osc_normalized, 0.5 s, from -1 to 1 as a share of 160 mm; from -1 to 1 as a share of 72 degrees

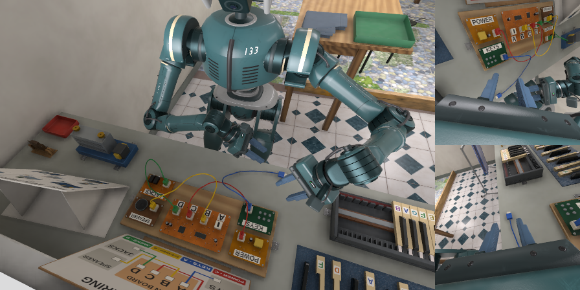R 293 160 104, -2 81 -59, 100 2 0, 38. L 454 255 199, -1 -52 -85, -49 -74 46, 38. Base. Camera 768 203 770, -56 -24 -79, -34 94 -5

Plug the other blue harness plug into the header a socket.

[-0.001, 0.247, -0.244, 0.004, -0.003, 0.000, 0.31, -0.054, 0.097, 0.050, 0.009, -0.346, -0.596, 0.31, 0.000, 0.000, 0.000]
